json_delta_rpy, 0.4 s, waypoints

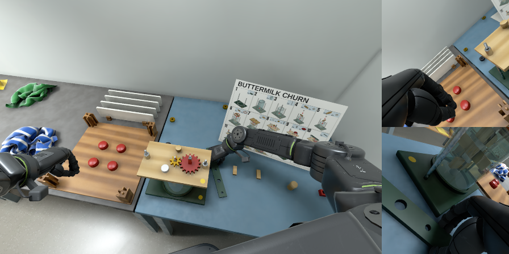R 449 -208 13, 0 0 -100, 7 100 0, 28, tips 13 18 105, 20 59 106, 5 59 105, -8 34 55, -18 33 49. L 397 234 293, 0 0 -100, -92 39 0, 0, tips 13 -36 104, 20 -43 105, 5 -42 105, -8 -34 51, -18 -34 46. Base. Camera 125 -17 739, 60 -16 -79, -25 -97 0

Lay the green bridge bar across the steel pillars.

{"right": {"position": {"x": -0.3, "y": -1.6, "z": 18.4}, "rotation": {"roll": 0.0, "pitch": 0.1, "yaw": 0.1}, "grip": 0.16, "thumb": {"thumb_x": 1.0, "thumb_y": 16.4, "thumb_z": -3.9}, "index": {"index_x": -0.9, "index_y": -9.7, "index_z": -2.3}, "middle": {"middle_x": -0.1, "middle_y": -7.7, "middle_z": -2.1}, "ring": {"ring_x": 0.0, "ring_y": 0.0, "ring_z": -3.2}, "little": {"little_x": 1.1, "little_y": 0.0, "little_z": -2.8}}, "left": {"position": {"x": 0.1, "y": -0.9, "z": 0.2}, "thumb": {"thumb_x": 0.1, "thumb_y": -4.1, "thumb_z": -1.6}, "index": {"index_x": -0.9, "index_y": 1.8, "index_z": -1.5}, "middle": {"middle_x": 0.5, "middle_y": 1.9, "middle_z": -1.3}, "ring": {"ring_x": -0.1, "ring_y": -0.2, "ring_z": -0.3}, "little": {"little_x": 0.3, "little_y": -0.1, "little_z": 0.1}}, "base": {"forward": 0.4, "left": 0.5, "turn_left": 0.0}}
